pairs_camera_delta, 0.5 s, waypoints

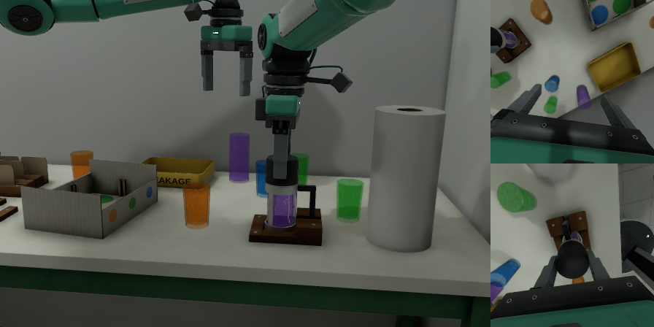R 61 5 826, -2 97 25, -16 24 -96, 53. L -40 -155 1009, -1 97 25, -65 -20 74, 110. Base. Camera 326, 1 -97 -25

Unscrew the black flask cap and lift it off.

R: position x=+1 y=+1 z=+0 rotation rx=+0.8 ry=-64.1 rz=-16.6 grip=-8 | L: position x=+0 y=+0 z=+0 rotation rx=+0.0 ry=+0.0 rz=+0.1 | base forward=+0 left=+0 turn_left=+0.0
